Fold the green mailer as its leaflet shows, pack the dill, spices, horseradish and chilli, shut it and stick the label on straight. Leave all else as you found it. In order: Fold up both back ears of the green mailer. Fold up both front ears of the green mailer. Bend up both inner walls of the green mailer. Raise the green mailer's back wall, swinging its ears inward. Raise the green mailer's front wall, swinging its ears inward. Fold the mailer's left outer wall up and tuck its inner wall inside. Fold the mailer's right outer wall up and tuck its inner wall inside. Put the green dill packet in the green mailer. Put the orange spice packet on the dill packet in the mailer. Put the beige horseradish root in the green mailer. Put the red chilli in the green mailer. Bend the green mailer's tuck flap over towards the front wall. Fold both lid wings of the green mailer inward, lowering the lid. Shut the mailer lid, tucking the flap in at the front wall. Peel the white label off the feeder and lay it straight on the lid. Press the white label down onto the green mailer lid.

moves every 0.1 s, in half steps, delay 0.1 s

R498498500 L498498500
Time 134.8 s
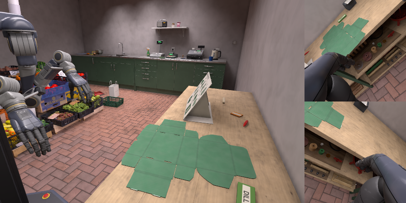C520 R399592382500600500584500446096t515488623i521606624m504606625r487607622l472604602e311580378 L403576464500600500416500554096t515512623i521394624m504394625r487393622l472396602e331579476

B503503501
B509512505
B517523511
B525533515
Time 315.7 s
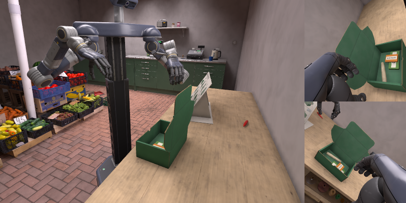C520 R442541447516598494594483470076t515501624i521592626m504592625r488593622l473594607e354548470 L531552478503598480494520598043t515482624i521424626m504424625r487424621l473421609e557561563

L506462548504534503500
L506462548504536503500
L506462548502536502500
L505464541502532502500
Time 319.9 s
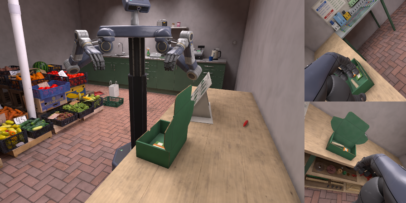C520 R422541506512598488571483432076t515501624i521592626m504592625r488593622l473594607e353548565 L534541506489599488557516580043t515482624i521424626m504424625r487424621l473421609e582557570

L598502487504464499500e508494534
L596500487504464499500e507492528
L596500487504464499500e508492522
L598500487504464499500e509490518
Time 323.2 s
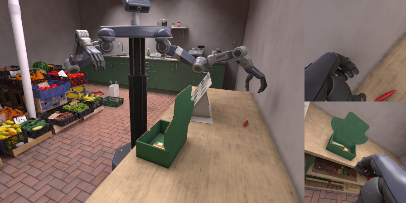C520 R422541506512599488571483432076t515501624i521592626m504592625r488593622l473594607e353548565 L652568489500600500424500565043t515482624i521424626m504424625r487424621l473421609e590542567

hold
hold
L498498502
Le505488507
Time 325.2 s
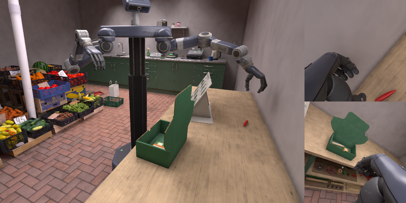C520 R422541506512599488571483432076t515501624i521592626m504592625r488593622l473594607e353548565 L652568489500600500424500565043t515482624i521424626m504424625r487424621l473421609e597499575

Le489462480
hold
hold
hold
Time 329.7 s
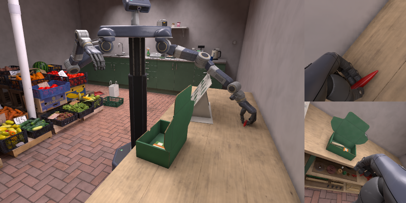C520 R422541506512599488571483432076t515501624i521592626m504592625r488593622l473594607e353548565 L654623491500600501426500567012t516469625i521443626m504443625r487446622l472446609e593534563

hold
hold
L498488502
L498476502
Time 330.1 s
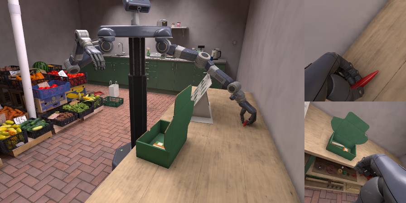C520 R422541506512599488571483432076t515501624i521592626m504592625r488593622l473594607e353548565 L654623491500600501426500567012t516469624i522443626m504443625r488445622l472447609e593534563

L500462502e511466508
L498450502e512456512
L498440502e511454518
L498442502e510458514
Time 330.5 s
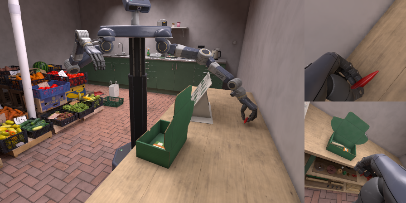C520 R422541506512599488571483432076t515501624i521592626m504592625r488593622l473594607e353548565 L654614491500600501426500567012t516469624i522443626m504443625r488445622l472447609e596525567

L498464502
hold
hold
hold
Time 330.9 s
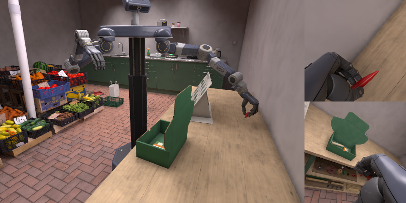C520 R422541506512599488571483432076t515501624i521592626m504592625r488593622l473594607e353548565 L653608491500600501426500567012t516469624i522443626m504443625r488445622l472447609e597521568

L498450502
L498404502e509438520
Re500500498 L499386504e506426521
L497388504e500434520
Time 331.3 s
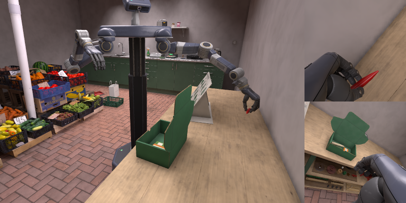C520 R422541506512599488571483432076t515501624i521592626m504592625r488593622l473594607e353548565 L654595491500600501426500567012t516469624i522443626m504443625r488445622l472447609e598510572

L498388502e497438518
L498392502e496444513
L498392502e492444513
L497392504e490448510
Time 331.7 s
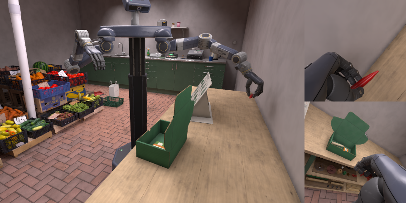C520 R422541506512599488571483432076t515501624i521592626m504592625r488593622l473594607e353548565 L653571491500600501425500567012t516469624i522443626m504443625r488445622l472447609e596497575

L491394503500502500500e491464515
L485402503500506500500e497486520
L472418507498510500500e501500527
L458434509498514502500t499488496i499508497r500503498e500504535
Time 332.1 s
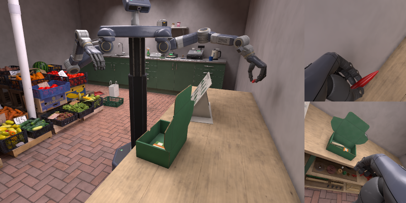C520 R422541506512599488571483432076t515501624i521592626m504592625r488593622l473594607e353548565 L652551492500600500427500568012t516469624i522443626m504443625r488445622l472447609e595492578

L439454512498520502500e501514541
L423470513496528499500e499520551
L408484514496532499500e495514554
L398494514496536501500t500488497r500501500e493512550
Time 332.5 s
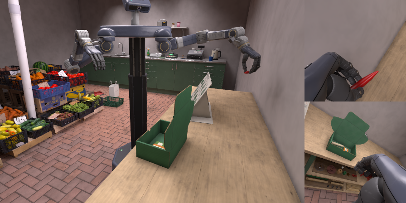C520 R422541506512599488571483432076t515501624i521592626m504592625r488593622l473594607e353548565 L639541493501600498438502579012t515469624i521443626m504443625r487446621l472447609e595494588

L392500515496538501500e491512549
L392500515496538501500e490512547
L394500516496536501500e491518539
L392502515495536503500e499552528
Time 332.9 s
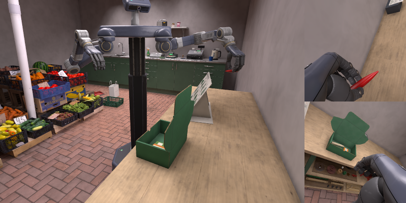C520 R422541506512599488571483432076t515501624i521592626m504592625r488593622l473594607e353548565 L614540496500600495466505594012t515469624i521443626m504443625r487446622l472447609e592498602

L392500515495538503500e505592515
L396500516496538501500e504594501
L396500516496538501500e500576498
L394500516496538501500e499564492
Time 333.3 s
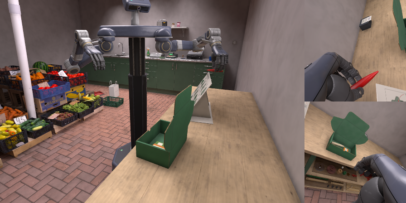C520 R422541506512599488571483432076t515501624i521592626m504592625r488593622l473594607e353548565 L590540499498600491493508599012t515469624i521443626m504443625r487446622l472447609e593516604

L394500514496536501500e499574473
L394500516496536501500e496584457
L394500516496538501500e493584446
L396500516496538501500r501503499e489580435
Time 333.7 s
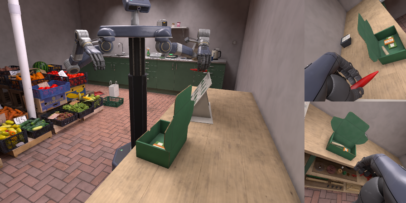C520 R422541506512599488571483432076t515501624i521592626m504592625r488593622l473594607e353548565 L569540501495599489518512598012t515469624i521443626m504443625r487446622l472447609e592529599

L396500514496536499500e491558437
L394500516496536499500
L396498516498538502500
L396498516496538501500
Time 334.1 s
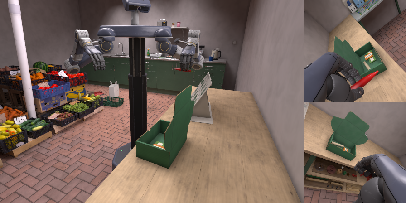C520 R422541506512599488571483432076t515501624i521592626m504592625r488593622l473594607e353548565 L543540504492599488548515587012t515469624i521443626m504443625r488446621l472447609e591541584

L396500516496536501500e506494444
L402500515496534501500e504488442
L439498510498522502500
hold
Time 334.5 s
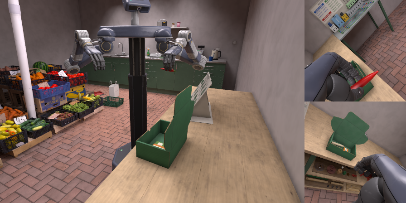C520 R422541506512598488571483432076t515501624i521592626m504592625r488593622l473594607e353548565 L523540506489599487567517572012t515469624i521443626m504443625r488446622l472447609e592540574

hold
hold
hold
hold
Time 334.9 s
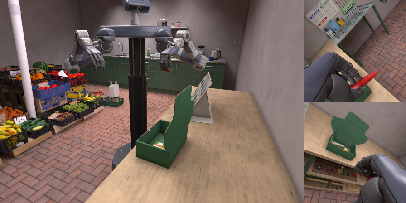C520 R422541506512598488571483432076t515501624i521592626m504592625r488593622l473594607e353548565 L521540507488598488569517570012t515469624i521443626m504443625r488446622l472447609e592540572

L500500500
L502502500
L502500502
hold
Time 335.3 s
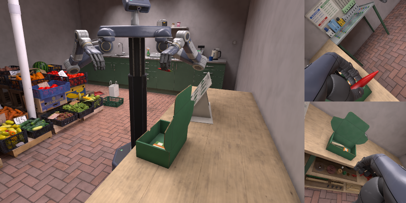C520 R422541506512598488571483432076t515501624i521592626m504592625r488593622l473594607e353548565 L521541506488598488569517570012t515469624i521443626m504443625r488446622l472447609e592540573

hold
B501499501
B506495509
B515486525
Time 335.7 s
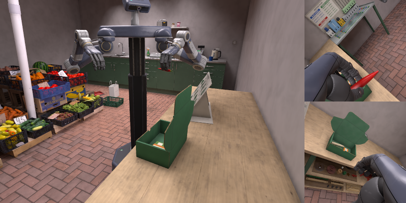C520 R422541505512598488572483433076t515501624i521592626m504592625r488593622l473594607e353548563 L521540507488598487569518571012t515469624i521443626m504443625r488446622l472447609e591540573

B526477541
B534470554
B540466562
B542464565
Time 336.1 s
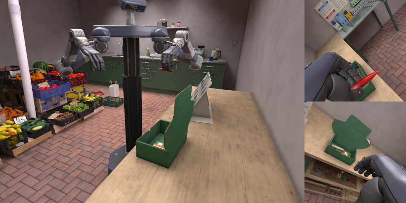C520 R425541484514598490581483444076t515501624i521592626m504592625r488593622l473594607e348548531 L522540501490598486557517580012t515469624i521443626m504443625r488446622l472447609e582540577

B540466562
B534471554
B526478542
B516486527
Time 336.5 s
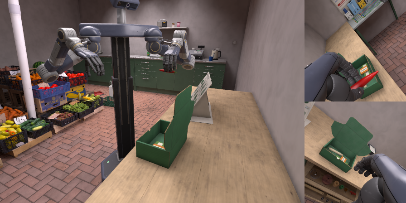C520 R431541460516599493589483459076t515501624i521592626m504592625r488593622l473594607e348548495 L525541494493599485543517589012t515469624i521443626m504443625r488446622l472447609e571540581

B507493512
B505492511
B509482525
B517469543
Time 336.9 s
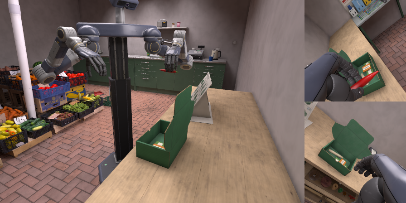C520 R435540458516598492592483464076t515501624i521592626m504592625r488593622l473594607e348548484 L526540496493598483538518591012t515469624i521443626m504443625r488446622l472447609e566540582

B523458555
B527453562
B528452564
B526455561
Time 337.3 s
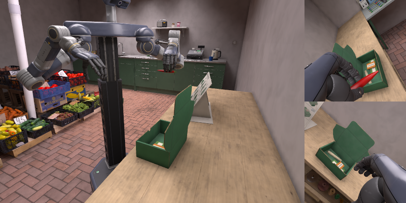C520 R439541436517598497597482481076t515501624i521592626m504592625r488593622l473594607e350548450 L522540490497599483521517596012t515469624i521443626m504443625r488446622l472447609e547540585

B522461554
B516471541
B510483525
Lt501488497i499507498m500502499r500502499 B504493511
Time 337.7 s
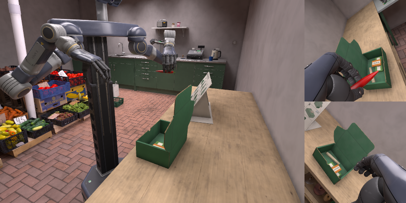C520 R445541425517598499598483493076t515501624i521592626m504592625r488593622l473594607e355548428 L521541489499599483508517598012t515469624i521443626m504443625r488446622l472447609e534540586

B501491512
B502479526
B505464544
B507454556
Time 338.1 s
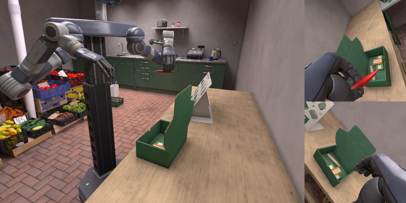C520 R449540423517599499599483502076t515501624i521592626m504592625r488593622l473594607e358548414 L519541493500598482500518598012t515469624i521443626m504443625r487447621l472447609e522540588

B508448563
B509447565
B509451562
B507458553
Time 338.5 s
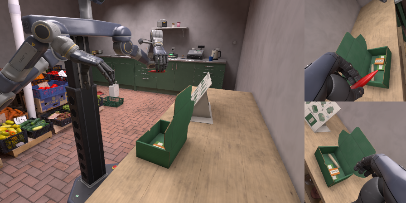C520 R453541407517598504596482521076t515501624i521592626m504592625r488593622l473594607e367548385 L508540490504599483481517597012t515469624i521443626m504443625r487447621l472447609e494540587

B505469540
B503481525
hold
hold
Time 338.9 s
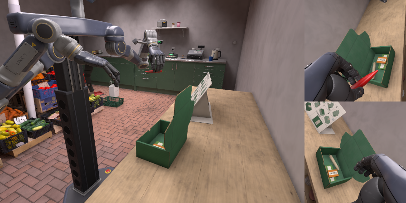C520 R457541403517598505594483529076t515501624i521592626m504592625r488593622l473594607e373548373 L505540490505599484473517595012t515469624i521443626m504443625r487447621l472447609e482540585

B500500500
R499504504 L499504504
R497518495e500518500 L497516495e502516498
R495534493e500532498 L495532495e502534500
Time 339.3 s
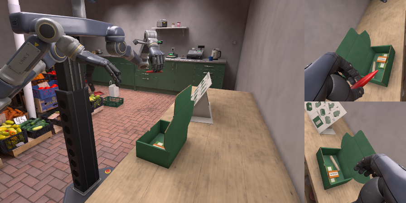C520 R458543405517599505594483529076t515501624i521592626m504592625r488593622l473594607e373550373 L506542492505598483473517595012t515469624i521443626m504443625r487447621l472447609e482542585

R496544497e500544500 L496544499e500544500
R500550502e499552506 L500552502e496552499
R499548504e499550506 L499550504e496550497
R497540504e500542500 L499540504e500542500
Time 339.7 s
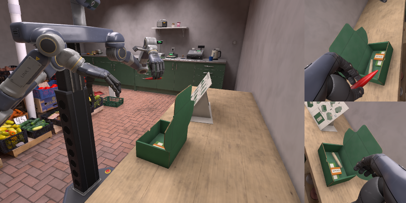C520 R458554404517598505594483529076t515501624i521592626m504592625r488593622l473594607e372561374 L505553491505598483473517595012t515469624i521443626m504443625r487447621l472447609e481553585

R498540502e502540498 L498538502t499488497i500509497m501503499r500501500e502538500
R498542500e502542500 L498540500e502540500
R498540500e500540500 L498540500e502540498
R498538502e500538498 L498538500e502538498
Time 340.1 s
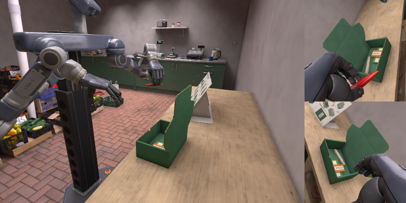C520 R458563404517598505594483529076t515501624i521592626m504592625r488593622l473594607e372570374 L505562491505598483473517595012t515469625i522443626m505443625r487446622l472447609e481562585

R498530502e503530492 L498530502e506532501
R498514502e504516491 L498514502e508518501
hold
hold
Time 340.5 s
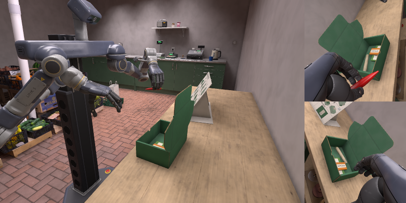C520 R458567404517598504594483529076t515501624i521592626m504592625r488593622l473594607e373574373 L505566491505598483473517595012t515469625i522443626m505443625r487446622l472447609e482566585

hold
hold
L499504496500498500500
L506518467501486504500
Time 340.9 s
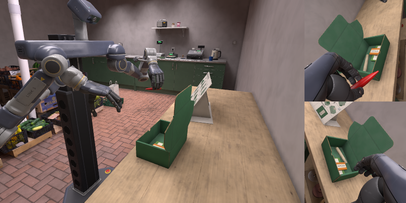C520 R457567404517598505594483529076t515501624i521592626m504592625r488593622l473594607e373574373 L505567491505598483472517594012t515469625i522443626m505443625r487446622l472447609e482566585

L515532436501472508500
L518538422501466508500
L516540420501464508500
R498500500 L516538422501464508500
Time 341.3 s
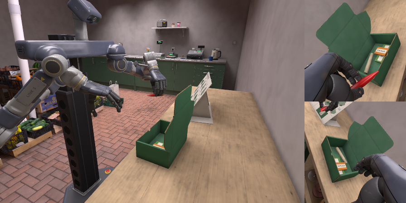C520 R458567404517599505594483529076t515501624i521592626m504592625r488593622l473594607e373574373 L509575475502599485450513585012t515469625i522443626m505443625r487446622l472447609e496563575

L518538422501464506500
R498500502 L518538422501464506500t501488497i499507498r500503499
L518540422499464508500
L518540422499464508500e539506403
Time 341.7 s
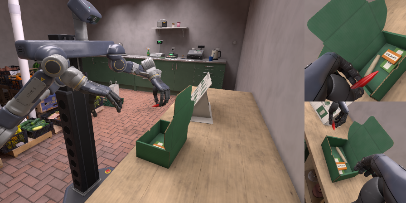C520 R458567404517599505594483529076t515501624i521592626m504592625r488593622l473594607e373574373 L514584458499599486428509569012t515469625i521443627m505443625r487447622l472447609e509563556

L516540424501466508500e532504402
L514546435501470506500e519510418
L513554448501476504500
L512564466500484502500
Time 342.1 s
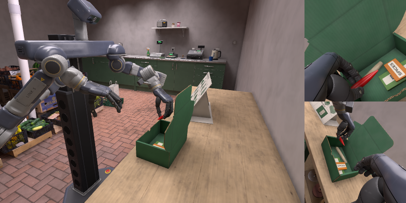C520 R458567404517598505594483529076t515501624i521592626m504592625r488593622l473594607e372574373 L517593444497599486415504553012t516469625i521443627m505443625r487447622l472447609e513564542

L507574481500492502500
L505578493498496500500e483534503
L505576497
L504564501
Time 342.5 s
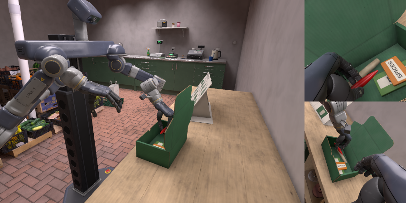C520 R457567404517598505594483529076t515501624i521592626m504592625r488593622l473594607e372574373 L519609440497599486412504547012t516469625i521443627m505443625r487447622l472447609e511571537

L502548502500500500500
L502536502
L500528502t499491498i500506498m500502499
L498516502t500497499i500502499m500501499r500501500
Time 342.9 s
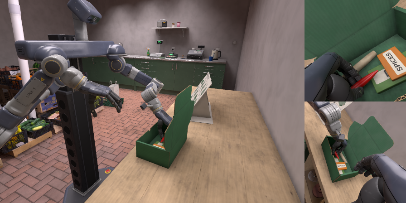C520 R457567404517598505594483529076t515501624i521592626m504592625r488593622l473594607e372574373 L520620440497599486412504547012t516469625i521443627m505443625r487447622l472447609e508577538

Lt500501500i500499500m500499500r500499500l500499500
Lt500502500i500497500m500497500r500497500l500497500
Lt500503500i500496500m500496500r500496500l500496500
Lt500504500i500496500m500496500r500495500l500495500
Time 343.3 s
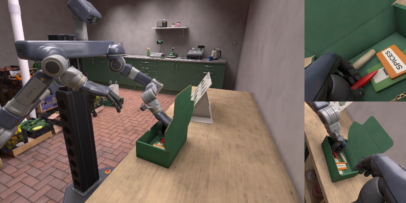C520 R457567404517598505594483529076t515501624i521592626m504592625r488593622l473594607e372574373 L520621440497599486412504547016t515471625i521440627m505441625r487445621l472445609e507578538

Lt500502499i500493499m500496500r499488500l500491500
Lt500499499i500496499r500490500
L500498502t500498500m499498501r501494500l500493500
Lr501499500
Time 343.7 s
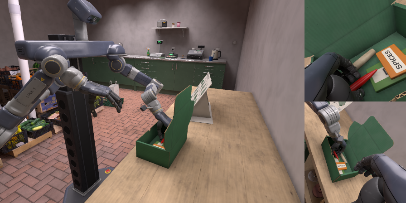C520 R457567404517598505594483529076t515501624i521592626m504592625r488593622l473594607e373574373 L520621440497599486412504547023t515473624i521434626m504436625r487434621l472435609e507578538

Li500501500
Lt500499500
hold
Lm500499500
hold
R502500498500502500500t500496500i500504500m500504500r500504500l500503499 L500496502
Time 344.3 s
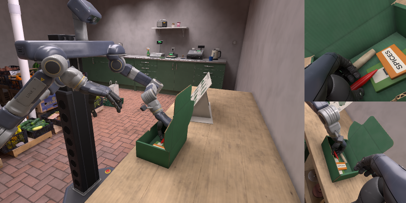C520 R457567404517598505594483529076t515501624i521592626m504592625r488593622l473594607e373574373 L520621440497599486412504547021t515472624i521435626m504436626r487434621l472433609e507578538

R524500478500510498500t500488500i500511500m500512500r500510500l499509495 L498474502e511484496
R549502454501518496500i500508500 L498448502e518472493
R559504443501522494500i500507499r500508500 L495426503e520466491
R559506441499524494500 L493410505e522462490
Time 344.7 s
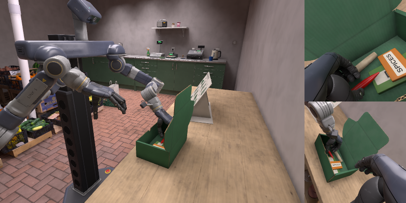C520 R465568397519598504596481520096t515491624i521602625m504603626r488602622l472599605e376574372 L520613440497599486412504547022t515472624i521435626m504435626r487434621l472433609e510573537

R559504443499524494500 L491400506e523458484
R559504443499524492500 L490402508500502500500t500504500i500496500m500496500r500497500l500496500e523454486
R561504444499524492500 L496436513500516500500t500512500i500487500m500488500r500488500l500487500
R556502447499522494500 L502474521502528498500t500520500i500480500m500482500r500483500l499480500
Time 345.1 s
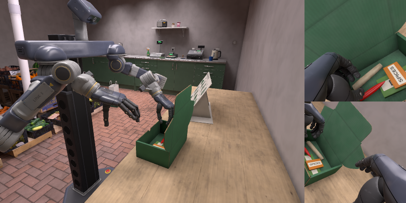C520 R479569384524597501597476502096t515490623i521604625m504604625r488605622l472600605e383573370 L518593441497599486413504549026t515474625i521433626m504432626r487432621l472430609e514564537

R534500469 L508492526502534498500t500522500i500478500m500480500r500479500l500481499
R510500492500504498500 L507494528500536498500m500485500r500485500l501489499
R500498502 L505494527500536498500r500491500
L504492525502534498500l500497499e493488541
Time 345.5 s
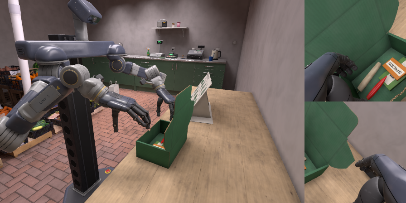C520 R485570378525597499597475494096t515490623i521604625m504604625r488605622l472600605e385573369 L520591446495599489429504570072t515497625i522409626m504410626r487409622l472409608e512564547

R498498502 L506492525502534498500
L506494525502534498500
L506494525500534498500
L506494525500536498500
